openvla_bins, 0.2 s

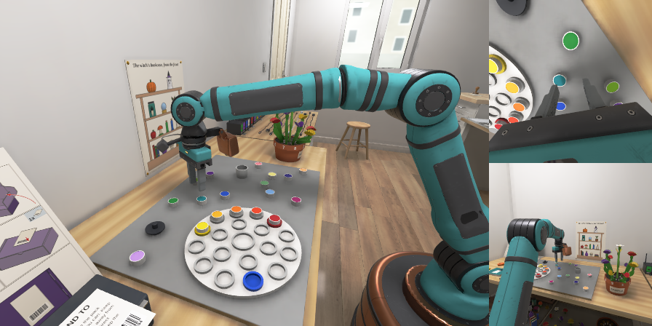R -143 60 689, -2 91 42, -63 -33 70, 46. Camera 417, 2 -91 -42

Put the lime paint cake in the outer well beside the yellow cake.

120 115 157 127 123 125 107
